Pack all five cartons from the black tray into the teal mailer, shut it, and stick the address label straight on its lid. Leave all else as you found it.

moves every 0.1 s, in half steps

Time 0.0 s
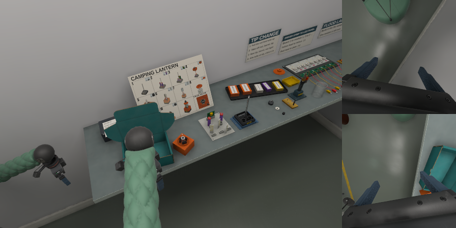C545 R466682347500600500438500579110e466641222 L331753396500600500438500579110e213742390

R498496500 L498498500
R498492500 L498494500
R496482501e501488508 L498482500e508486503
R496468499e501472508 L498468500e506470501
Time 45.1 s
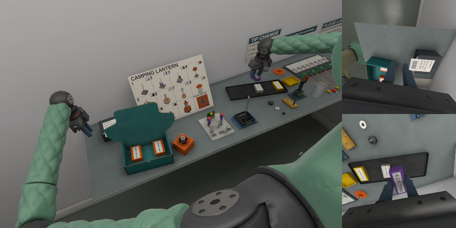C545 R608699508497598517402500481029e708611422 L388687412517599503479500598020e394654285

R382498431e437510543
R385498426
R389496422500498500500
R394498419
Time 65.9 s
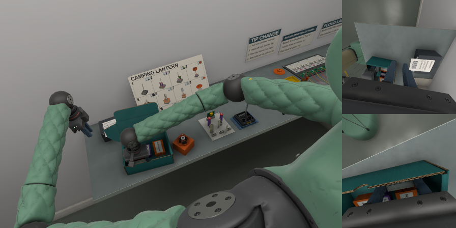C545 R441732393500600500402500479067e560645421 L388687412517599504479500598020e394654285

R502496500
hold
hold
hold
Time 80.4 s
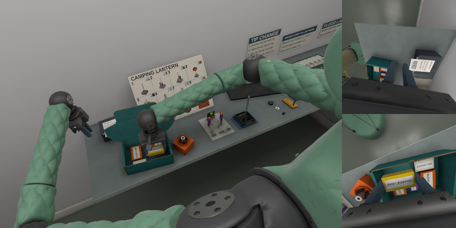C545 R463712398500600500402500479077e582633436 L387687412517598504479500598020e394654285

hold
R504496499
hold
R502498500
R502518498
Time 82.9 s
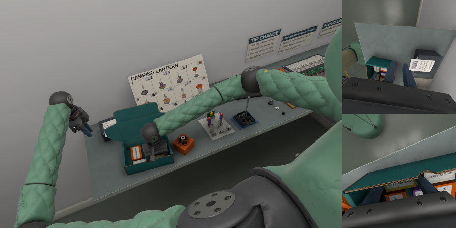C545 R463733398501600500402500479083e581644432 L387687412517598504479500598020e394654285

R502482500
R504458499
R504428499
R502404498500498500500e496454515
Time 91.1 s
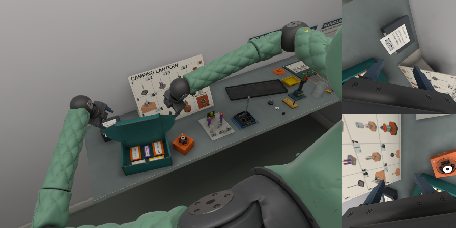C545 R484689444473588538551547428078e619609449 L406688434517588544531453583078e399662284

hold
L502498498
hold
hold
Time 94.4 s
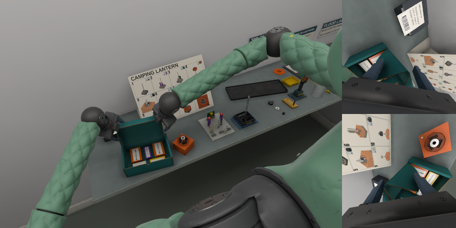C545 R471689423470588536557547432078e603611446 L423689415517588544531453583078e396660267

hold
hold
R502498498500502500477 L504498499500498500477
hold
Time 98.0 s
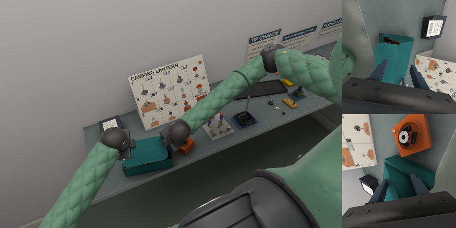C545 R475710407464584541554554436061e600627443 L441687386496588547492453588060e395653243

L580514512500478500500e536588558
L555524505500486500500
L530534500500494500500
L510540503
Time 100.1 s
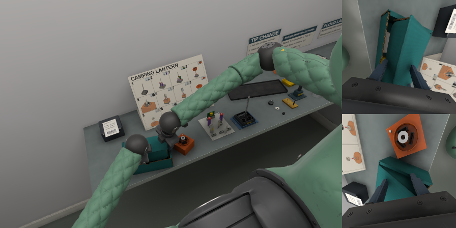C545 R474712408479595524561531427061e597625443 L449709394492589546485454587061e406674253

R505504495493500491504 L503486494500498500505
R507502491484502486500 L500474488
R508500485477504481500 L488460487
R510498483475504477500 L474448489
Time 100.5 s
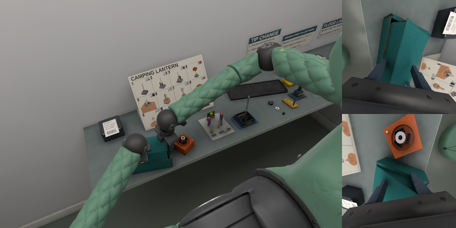C545 R475712407487598515562520424065e595625443 L448705392492589545484454587066e404671252

R510496483473502477500 L452432490504502499500e476456485
R510496483471502478500 L433424495506502499500
R508502487473502479500 L418436517518502498500
R507508491477500481500 L411460542530506498500
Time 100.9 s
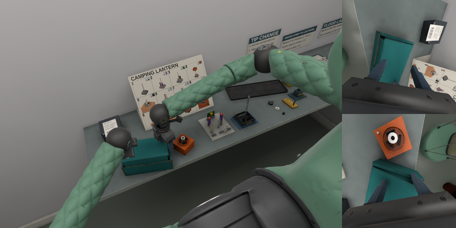C545 R476712404502600497562496422065e592626441 L435692393493586551484449585066e398660247

R503512496484500488500 L412488564540508497500
R504514497491500493500 L417508576546508494500
R504516497 L420518581550510493500
R504516499e485508494 L424520579550510493500e523544509
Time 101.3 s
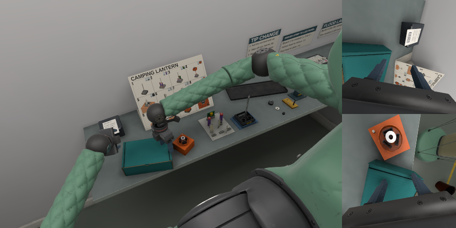C545 R476714403508599489562487423064e591629440 L417692408500567574487426566066e399660242

L422522579550510493500e521546523
R504508499 L427526574548508494500e511530537
R504486499498502498500 L439540560540506497500
R504462499498506498500 L459552540526502499500
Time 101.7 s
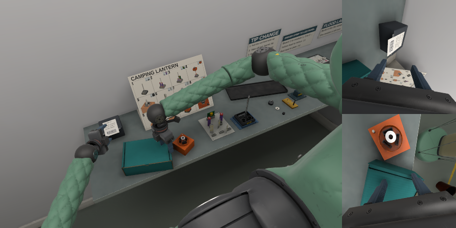C545 R476714403508599490561487422065e590628440 L402699423508540591487410541066e401665246

R503450504500522498500 L480548519514500498500
R503452506502540498500 L497534504
R503466506504550497500 L506516497
R499476508504552499500e496502499 L508502497500500502500
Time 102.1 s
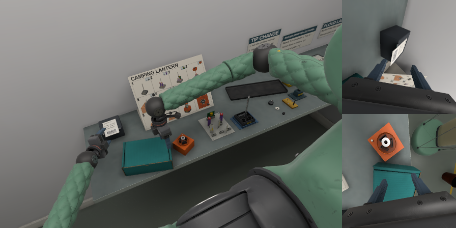C545 R476705405507599489541487410065e593625442 L398707426509534594486407535066e400665249

R499484510504552499500e496502499
R499488510504552499500e496504499
R499490510504554497500e498504498
R499490510504552497500
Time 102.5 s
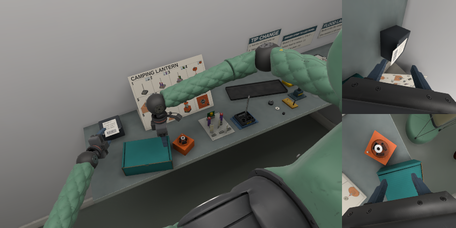C545 R475703406504599490509490401065e594625442 L398707426509534594487407535066e400665249

R499488508504550499500 L506496499
R501490506504552499500
R501490508504552499500
R499490508504552499500e492504497
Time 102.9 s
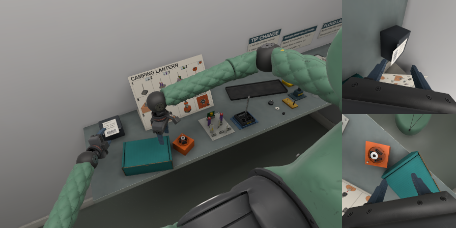C545 R475701409502600492467493406065e596626442 L398707426509534594487407535066e400665249

R499490508504552499500
R499490508504552499500
R501490508504552497500
R501490510504552497500
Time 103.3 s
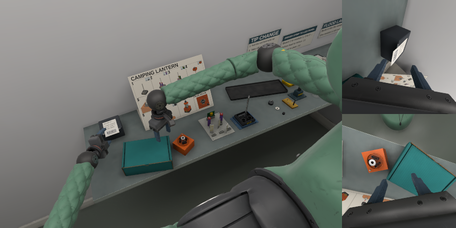C545 R474700411500600494438495422065e596626443 L398707426509534594486407535066e400665249

R501490510504550499500e492504497
R501490510504552499500e490502497
R501488510504550499500
R501488510504550497500
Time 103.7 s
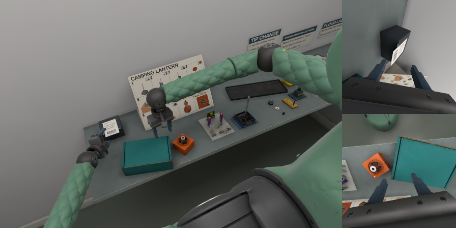C545 R474699413499600497413498450065e597626443 L398707426509534594487407535066e400665249

R501488508504544497500
R501490506504538499500
R501492506504528499500
R503494504502520500500
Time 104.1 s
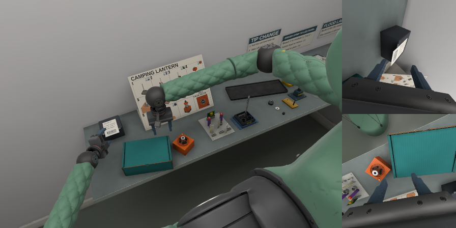C545 R473697415500600500402500481065e596627442 L398707426509534594486407535066e400665249

hold
hold
hold
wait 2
L508494499
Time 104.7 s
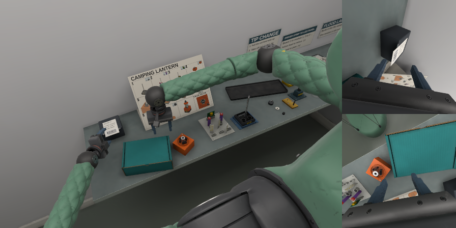C545 R473697415500600500401500485065e596627442 L398707426509534594486407535066e400665249

hold
hold
hold
L506514503500500500460
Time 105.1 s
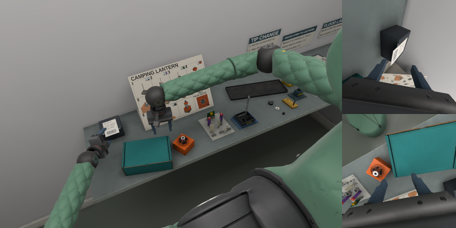C545 R473697415500600500401500485065e596627442 L399707426509534594487407535066e401665249

L508534511
L508536517
L509524523
L510512527
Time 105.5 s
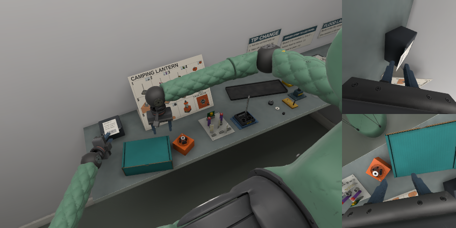C545 R473697415500600500401500485065e596627442 L399715430509534594486407535026e402668254

L508500529
L507492525
L509488519
L507488509
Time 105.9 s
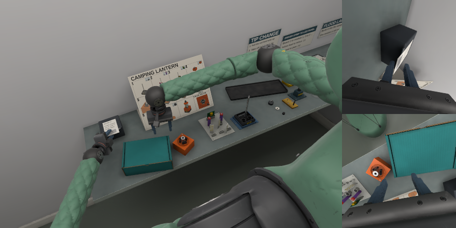C545 R473697415500600500401500485065e596627442 L400714435509534594487407535026e403671259

hold
hold
hold
L504496499500500500474
hold
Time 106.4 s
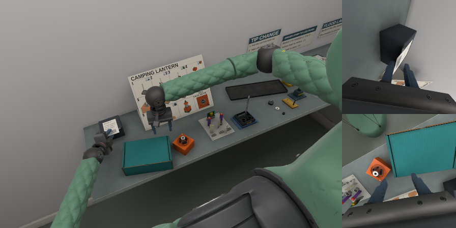C545 R473697415500600500401500485065e596627442 L400714435509534594486407535020e403671259

hold
L506496497
L507496493
L509484489
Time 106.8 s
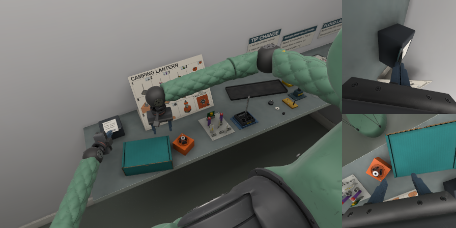C545 R473697415500600500401500485065e596627442 L399713436509533594487407534000e403671259

L510472487
R504494497 L510460487
L509444489e500500502
L509422493e496494503
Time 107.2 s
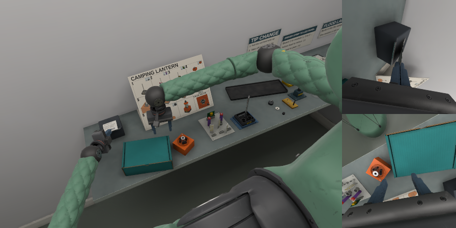C545 R473696415500600500401500484065e596627442 L400706433509534594486407535000e403670256

L519414487500502500500
L539414473500504500500
L562434453500508500500
L581464439500514500500
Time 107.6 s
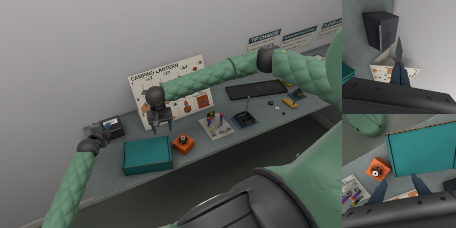C545 R473697416500600500401500485065e596627442 L407690428511534593487407536000e400665249

L590486434500516500500
L594494431500516500500e494474458
L596498433500516500500e497478462
L596498433500516500500e493470465
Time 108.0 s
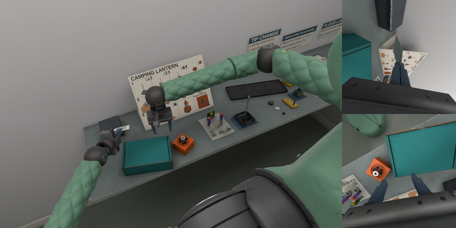C545 R473696415500600500401500485065e596627442 L425689414522535591492407537000e399659238

L598496431500516500500
L596498431500516500500
L587508438500514500500
L574520448500512498500
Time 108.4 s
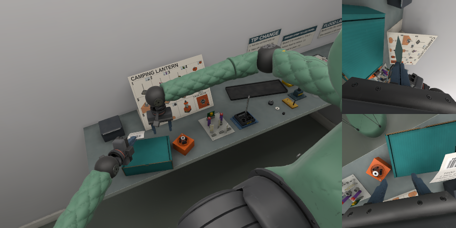C545 R473697415500600500401500485065e596627442 L443689400531535589496407538000e399653229

L554530463500508498500
L528530482
L513522494
hold
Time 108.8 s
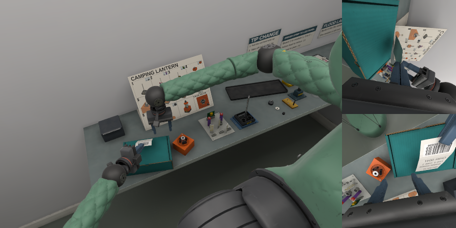C545 R473697415500600500401500485065e596627442 L450696396534534588496407538000e400653227

hold
hold
hold
R504496499500502500465 L506512497
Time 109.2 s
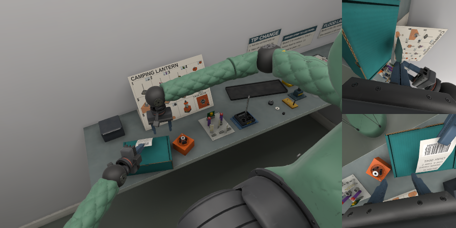C545 R473697415500600500401500485065e596627442 L450696396534534587496408538000e399653227

L506526497e496504515
R502498500 L505532493e496502513
R498500498 L506530487e495498509
R483506494 L506528485e495494509
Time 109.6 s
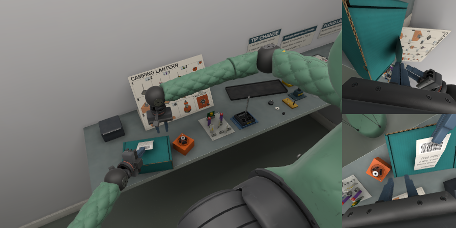C545 R473697416500600500401500485030e596627442 L450702395534534587496407538000e400654227

R466514488500502500500 L508528485e493492511
R443524483500504500500 L506524487e492492513
R427532483500506502500 L507524489e490492515
R427534483502506502500 L507520491e490492517
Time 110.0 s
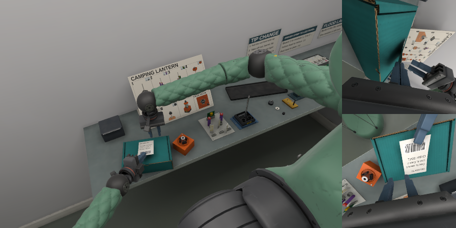C545 R462702413500600499401500488030e585630438 L450709392534534588496407538000e400653227

R435536484502506502500 L507516493e490492517
R456538488 L507508495e490492517
R473540494500502502500 Le490492517
R490534497 Le490490517
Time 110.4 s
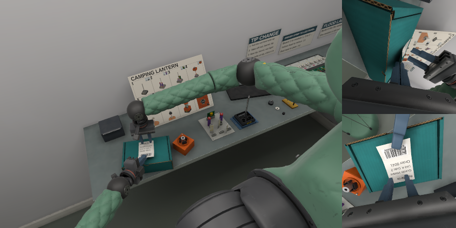C545 R451711411500600500400500491030e575635433 L450711391534534587496407538000e400654227

R498526498 Le490490517
R502518498500500500500 Le488488518
R502516498 Le488490518
hold
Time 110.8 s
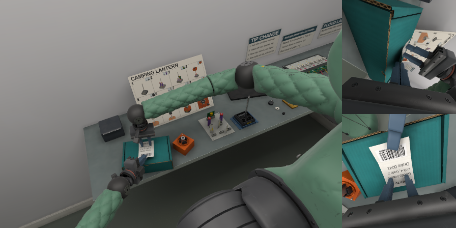C545 R450715411500600500400500491030e573637431 L450711391534534588496407538000e400654227

hold
hold
L508496499500502500510
L508496499500502500509
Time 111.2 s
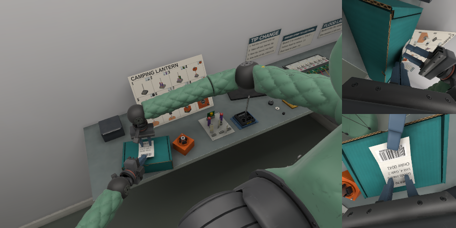C545 R450715411500600500400500491030e573637431 L450711391534534588496407538000e399653228

hold
L508494499500500500500
L505490491
L501488476
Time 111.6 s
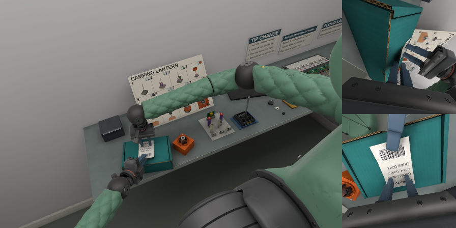C545 R450715411500600500400500491030e573637431 L450711391534534587496407538008e399652227

L489482465
L477478465
R504502497 L466472470
R503494494 L457470478
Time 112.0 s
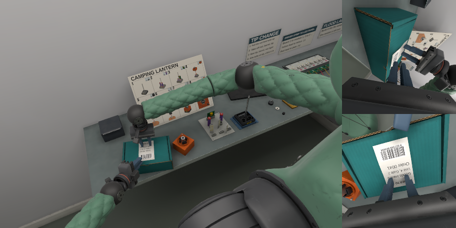C545 R450715411500600500400500491030e573637431 L445708384535534587496407538008e392635227

R505486491 L455468482
R504478487 L457468481
R506480473e485492496 L445458481e489438495
R508490453 L425446484e494440489
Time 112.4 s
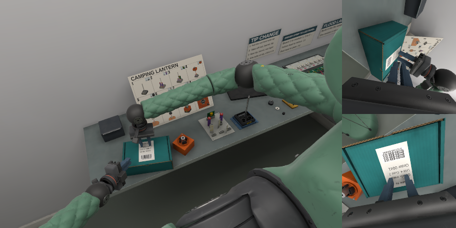C545 R450713408500600500400500491030e573636432 L432701381534534587496407538008e388616228

R508500453 L415440485
R506508467 L410438488
R504514485 L420446490
R503518494 L430452493
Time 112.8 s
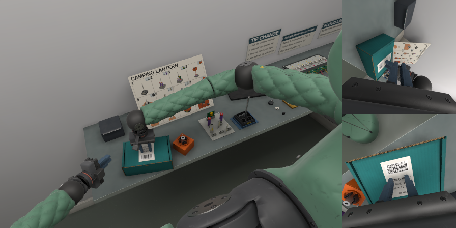C545 R451715401500600500400500491030e573637431 L414689379534534587497407538008e388603223

R502514498 L447462495
R502504498 L465472495
R503494494 L483486496
R504480487 L494492499
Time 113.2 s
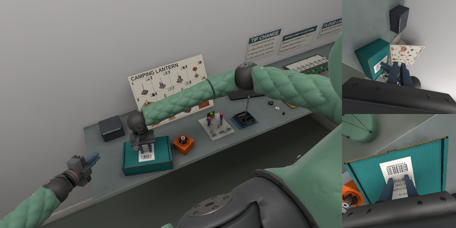C545 R451715400500600500400500491030e572638431 L405684378535534587496408538008e388599221

R504478471
R506486457
R508500457
R506508471
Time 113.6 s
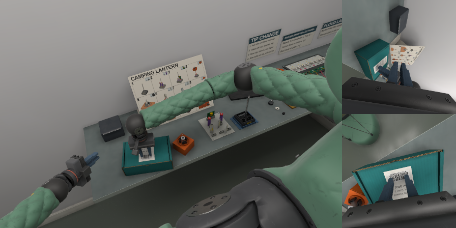C545 R451713393500600500400500491030e572638430 L405684378534534587496407538008e388599221

R504514483e485506490
R503516494e485508490
R502510500
hold
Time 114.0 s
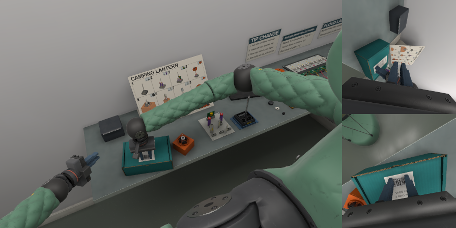C545 R452716391500600500400500491030e571639429 L405684378534534587496407538008e388599221

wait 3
L502498498
hold
L502498498
hold
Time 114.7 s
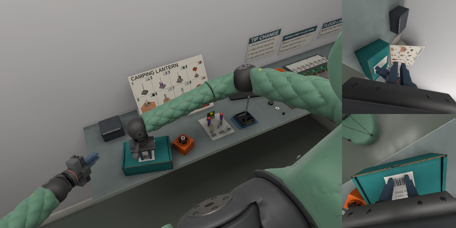C545 R452716391500600500400500491030e571639429 L405684378534534587496407538008e388599221

hold
R504480499500500500540 L499492496500500500540
R508452499500500500540 L496486497500500500540
R522420501500500500540e506464515 L494480497500500502540
R541404503500500500540e524454525 L494476497500500502540
